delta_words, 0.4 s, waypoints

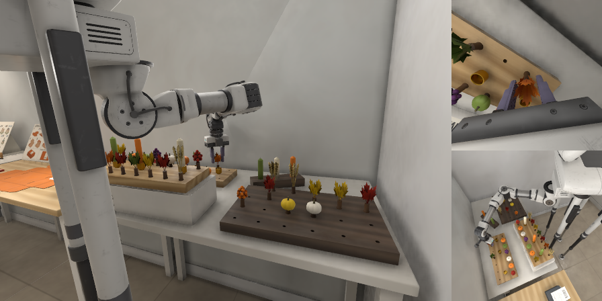R -54 300 1074, -1 100 0, 93 1 38, 39. Base. Camera 382, -1 23 97, 100 5 0

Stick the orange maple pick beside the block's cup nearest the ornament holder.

R down 1 tipaway 0 open 15 B499500500
